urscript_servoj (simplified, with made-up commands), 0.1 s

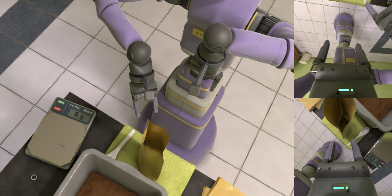R joints 111 42 -102 110 -92 51 -159, 417 -35 987, 37 44 -82, 77 -64 0, 42. L joints 140 28 -101 95 -51 97 -114, 322 59 1119, 0 0 -100, 0 -100 0, 68. Torso joints 324. Camera 852 138 1910, -45 -18 -88, -52 85 9
right: servoj([1.9446, 0.7382, -1.7802, 1.9240, -1.6022, 0.8941, -2.7821])
right: rq_move(97)
left: servoj([2.4448, 0.4812, -1.7685, 1.6649, -0.8855, 1.6877, -1.9865])
left: rq_move(0)
set_torso([0.324])

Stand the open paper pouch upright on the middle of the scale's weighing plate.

right: servoj([1.8902, 0.6798, -1.7981, 1.8681, -1.6576, 0.8526, -2.7644])
